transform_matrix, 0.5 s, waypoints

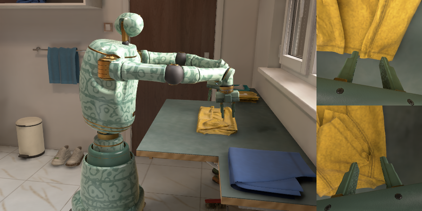R 675 -114 869, 11 0 -99, 99 4 11, 41. L 606 228 864, -15 0 -99, -99 -2 15, 41. Base. Camera 555 -1559 1289, -16 95 -26, 99 16 1
right matrix: -0.041 0.993 0.114 0.675 0.999 0.042 -0.004 -0.114 -0.009 0.114 -0.993 0.869; gripper: 0.041
left matrix: 0.024 -0.988 -0.154 0.606 -1.000 -0.024 -0.001 0.228 -0.003 0.154 -0.988 0.864; gripper: 0.041
base: 0.000 0.000 0.000

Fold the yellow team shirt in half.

right matrix: -0.500 0.852 0.153 0.669 0.862 0.507 -0.010 -0.100 -0.087 0.127 -0.988 0.891
left matrix: 0.515 -0.856 0.045 0.567 -0.856 -0.516 -0.023 0.156 0.043 -0.027 -0.999 0.891
